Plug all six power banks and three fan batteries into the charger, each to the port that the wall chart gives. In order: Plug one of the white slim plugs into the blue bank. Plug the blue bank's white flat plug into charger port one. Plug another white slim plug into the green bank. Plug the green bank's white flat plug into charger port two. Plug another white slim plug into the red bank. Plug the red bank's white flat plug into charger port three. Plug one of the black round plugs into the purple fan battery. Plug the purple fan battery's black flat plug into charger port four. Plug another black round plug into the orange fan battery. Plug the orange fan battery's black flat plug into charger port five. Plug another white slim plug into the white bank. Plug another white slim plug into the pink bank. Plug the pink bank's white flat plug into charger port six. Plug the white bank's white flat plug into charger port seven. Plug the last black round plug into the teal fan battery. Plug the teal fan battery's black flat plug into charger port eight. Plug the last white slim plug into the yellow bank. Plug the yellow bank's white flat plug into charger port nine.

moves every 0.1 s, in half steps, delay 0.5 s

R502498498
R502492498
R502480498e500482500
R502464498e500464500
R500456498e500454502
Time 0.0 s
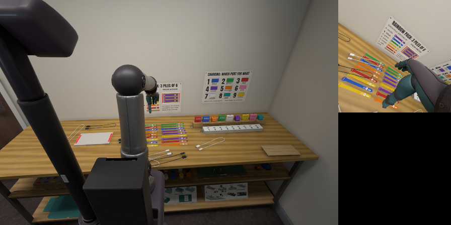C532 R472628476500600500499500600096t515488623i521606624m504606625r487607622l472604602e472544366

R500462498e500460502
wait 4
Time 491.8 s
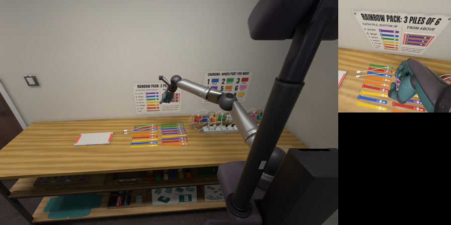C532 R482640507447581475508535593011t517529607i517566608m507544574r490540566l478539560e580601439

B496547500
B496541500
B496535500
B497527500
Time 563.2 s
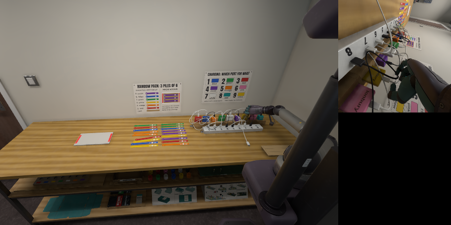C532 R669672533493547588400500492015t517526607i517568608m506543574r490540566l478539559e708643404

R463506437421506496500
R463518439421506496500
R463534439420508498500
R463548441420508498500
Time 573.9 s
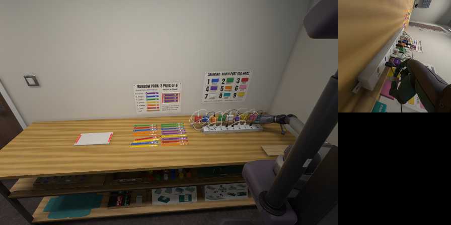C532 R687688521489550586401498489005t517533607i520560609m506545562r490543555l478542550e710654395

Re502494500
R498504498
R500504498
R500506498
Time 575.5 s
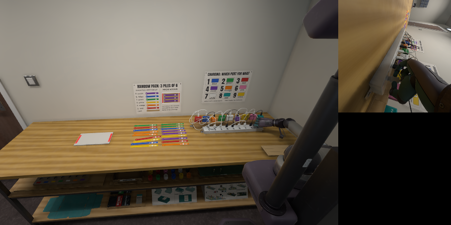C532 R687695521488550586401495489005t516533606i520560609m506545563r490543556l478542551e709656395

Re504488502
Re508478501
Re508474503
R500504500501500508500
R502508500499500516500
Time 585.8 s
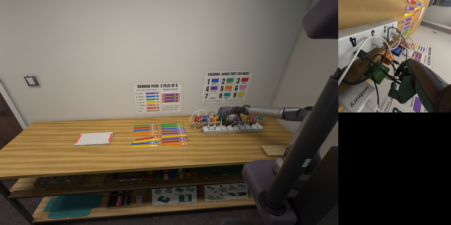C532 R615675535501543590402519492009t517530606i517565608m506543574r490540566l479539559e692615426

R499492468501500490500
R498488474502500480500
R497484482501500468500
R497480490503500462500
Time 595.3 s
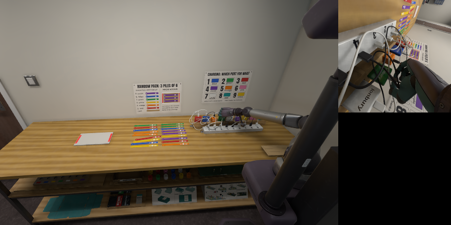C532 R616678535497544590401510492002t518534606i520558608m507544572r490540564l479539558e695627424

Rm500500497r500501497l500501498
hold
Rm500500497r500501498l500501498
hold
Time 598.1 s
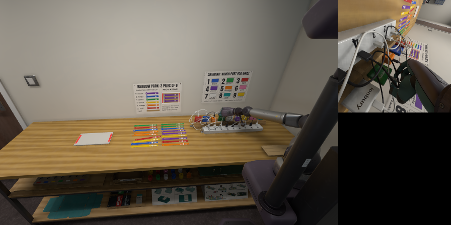C532 R616677535498544590401512492002t518534607i518558608m507545563r490543556l478542551e695626424

hold
R500498498500500496500
hold
hold
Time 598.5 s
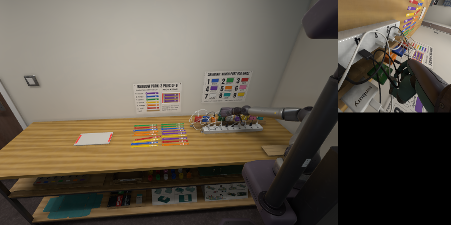C532 R616677535502543590403521492002t518534607i518558608m507545563r490543556l478542551e692616426

hold
hold
hold
hold
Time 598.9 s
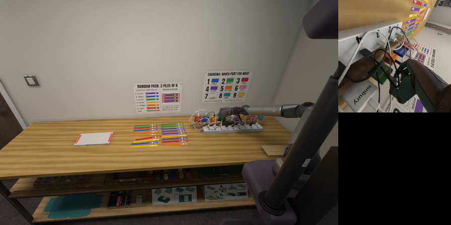C532 R616677535504543590404525492002t518534607i518558608m507545563r490543556l478542551e689610428

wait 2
R498498498502500496500
hold
R500496498500500506500
R506496498498500522500
R512496499497500534500
R516494499497500540500
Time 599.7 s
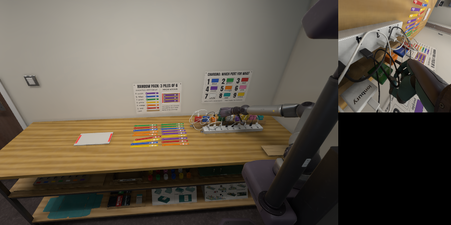C532 R616677535504543590404526492002t518534607i518558608m507545563r490543556l478542551e688609428

R516494499497500540500
R512494499499500534500
R506496500501500512500
R498498498501500490500
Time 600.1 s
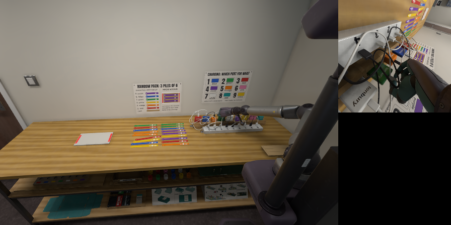C532 R615677535502543590403521492002t518534607i518558608m507545563r490543556l478542551e689612428

R490498497504500472500
R486498495503500464500
R488498497505500459500
R490498497503500464500
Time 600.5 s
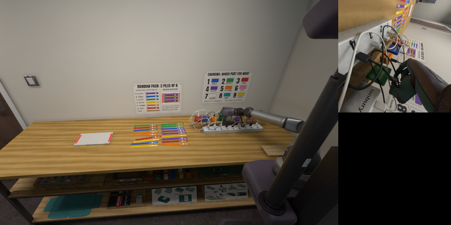C532 R617677535493544589400501492002t518534607i518558609m507545563r490543556l478542551e697635421

R498496498501500486500
R506496498499500512500
R512496499496502530500
R516496499497500538500
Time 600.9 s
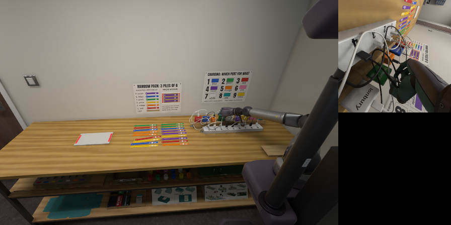C532 R616677535499543590401515492002t518534607i518558609m507545563r490543556l478542551e695626424

R514494499497500538500
R514496499499500534500
R508496499501500516500
R500498498502500496500
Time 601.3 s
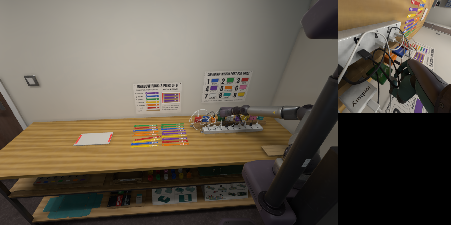C532 R615677535502543590403521492002t518534607i518558609m507545563r490543556l478542551e690613427

R494496498503500484500
R492496497502500480500
hold
hold
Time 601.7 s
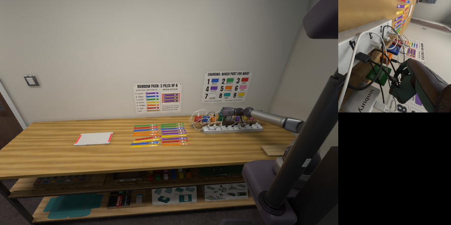C532 R617677535493544589400501492002t518534607i518558609m507545563r490543556l478542551e697635421

R500498498
hold
hold
hold
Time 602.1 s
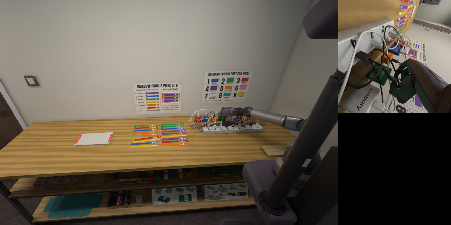C532 R616677535496544590401508492002t518534607i518558609m507545563r490543556l478542551e696632422

hold
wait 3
R500500498
hold
R500502498
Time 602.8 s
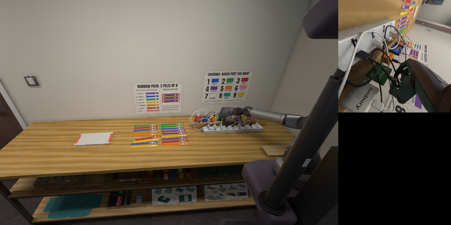C532 R616677535497544590401510492002t518534607i518558609m507545563r490543556l478542551e696628423

R500502498
R500502498
R500502498
R500504498
R500504498
R500506498
hold
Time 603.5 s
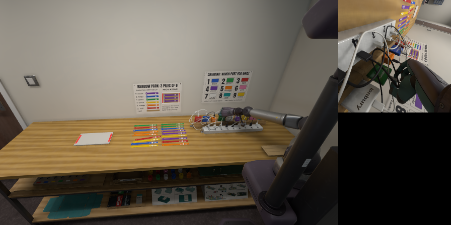C532 R616677535497544590401510492002t518534607i518558609m507545563r490543556l478542551e696629423

R500508498
hold
hold
hold
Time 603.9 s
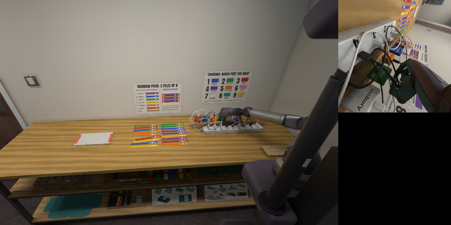C532 R616678535497543590401510492002t518534607i518558608m507545563r490543556l478542551e696629423

hold
hold
hold
R502508498
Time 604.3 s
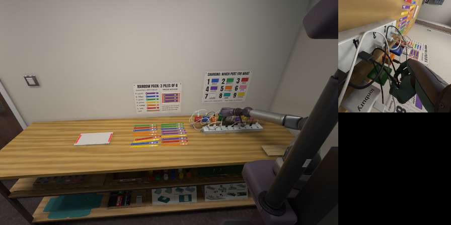C532 R616678535497543590401510492002t517534607i518558608m507545563r490543556l478542551e695630423

hold
R502510498
R502512496
R502514496
hold
R502516498
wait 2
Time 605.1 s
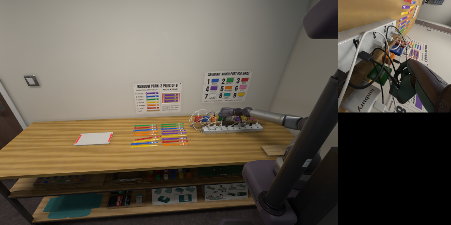C532 R616678536497543590401510492002t517534607i518558608m507545563r490543556l478542551e695630423

hold
hold
R502508496
hold
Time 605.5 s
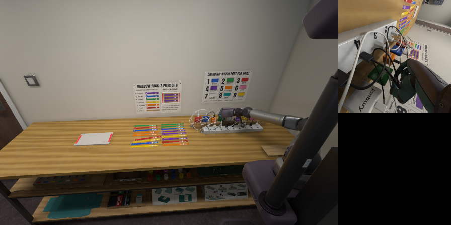C532 R616678535497543590401510492002t517534607i518558608m507545563r490543556l478542551e695630423

hold
hold
R502504498t503518489i504483489r500499501
R502502498t502509495i502492494m500499505r500498503l501498502
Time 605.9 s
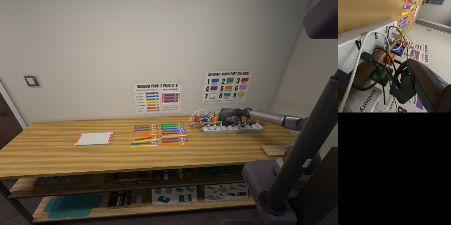C532 R616679535497543590401510492002t517534607i518558608m507545563r490543556l478542551e695631423

Rt501499498i500503498m500498508r500499505l501497506
R502498496t500495500i499507499m500500506r500499506l501498507
R501494488t500494502i499507500m499500506r500499504l500499505
R500482476t500494501m499500504r500500502l500500503
R501470464498500498500t500496500i500501500m500500502r500500502
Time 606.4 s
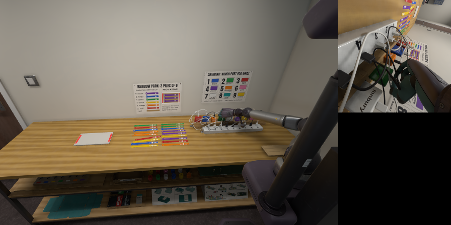C532 R616679535497543590401510492002t517534607i518558608m507545563r490543556l478542551e695631423

R504456454494500498500m500500501r500500502
R509438439488502499500t500501500i500499500m500500501r500500502
R518422424482502501500e521374460
R531416413480502502500r500499501e531386441
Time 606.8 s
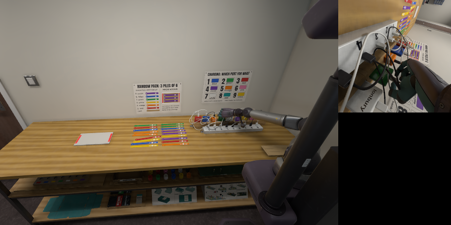C532 R617679535497544590401510492009t517530607i518565607m506544572r490541563l478539558e696630423

R547416410480502504500r500499501
R563428411482502505500
R577438414485500507500
R590454417489500509500
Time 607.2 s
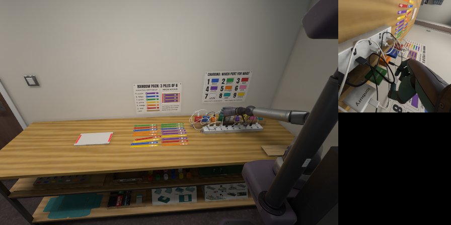C532 R618672527498547588401510492011t517528607i518565607m506543574r490541565l478539559e698619420

R600466422493500509500
R611480427494500506500
R615490435496500504500
R619498438496500504500
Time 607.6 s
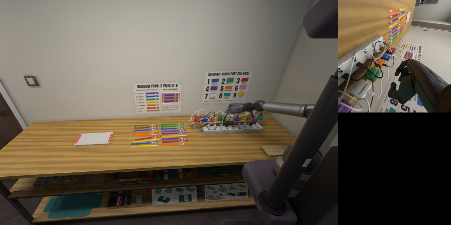C532 R625659513498556583401508492010t517529607i518565608m506543574r490540566l478539559e705603409

R620502440
R620504442496500502500
R618504444496500502500
R604504450
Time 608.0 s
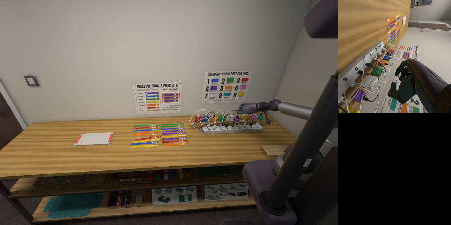C532 R641655501496559580400503492010t517529607i518565608m506543574r490540566l478539559e715607392

R585502459498500502500
R552502472
R527500486
hold
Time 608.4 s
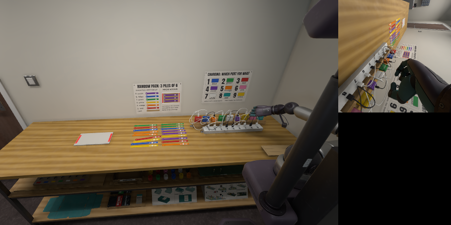C532 R660655492495561579400501492010t517529607i518565608m506543574r490540566l478539559e722617375

hold
hold
hold
hold
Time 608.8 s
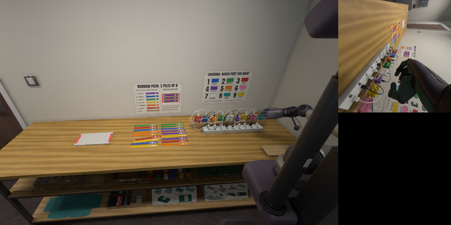C532 R673656486494561579400500492010t517529607i518565608m506543574r490540566l478539559e723622364

hold
hold
hold
hold
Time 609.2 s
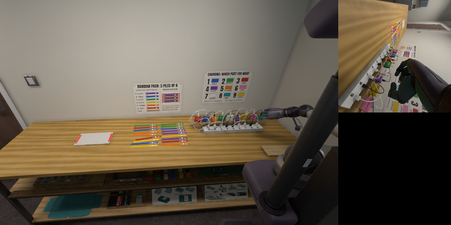C532 R674656485494561579400500492010t517529607i518565608m506543574r490540566l478539559e723623363

hold
hold
hold
hold
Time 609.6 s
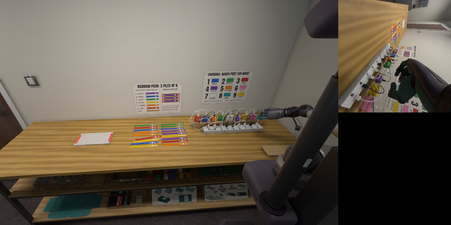C532 R674656485494561579400500492010t517529607i518565608m506543574r490540566l478539559e723623363

hold
hold
hold
hold
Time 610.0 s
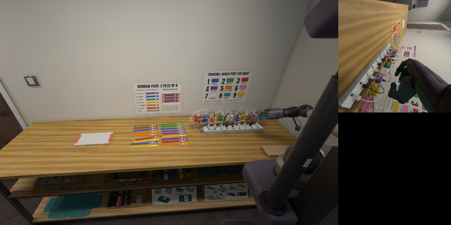C532 R674656485494561579400500492010t517529607i518565608m506543574r490540566l478539559e723623363

done
